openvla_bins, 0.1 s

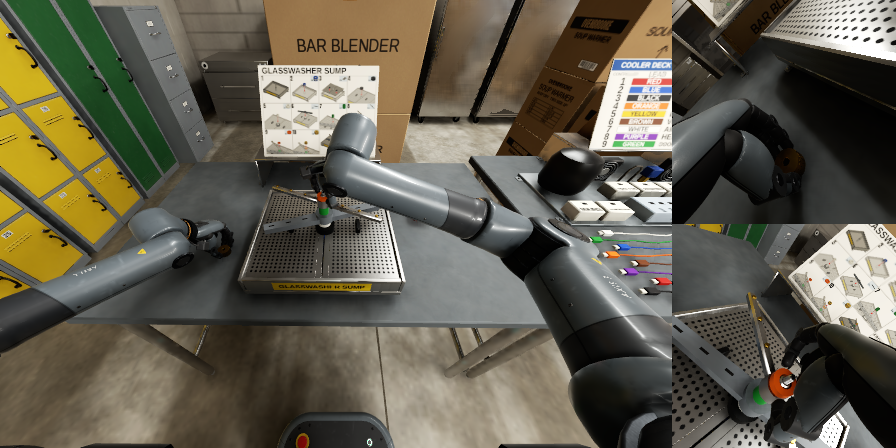R -29 -68 584, 0 70 71, -41 -65 64, 25, tips 17 18 108, 26 74 109, 6 44 74, -13 40 66. L -344 75 681, 0 70 71, -19 70 -69, 25, tips 17 -25 123, 25 -68 125, 6 -66 124, -13 -40 63. Base. Head 0 45. Camera 555, 0 -71 -71

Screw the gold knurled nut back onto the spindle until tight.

128 124 124 128 128 128 77 128 125 130 129 131 130 128 128 128 128 128 128 128 124 124 128 128 128 28 128 128 128 128 128 128 128 128 128 128 128 128 128 128 128 128 128
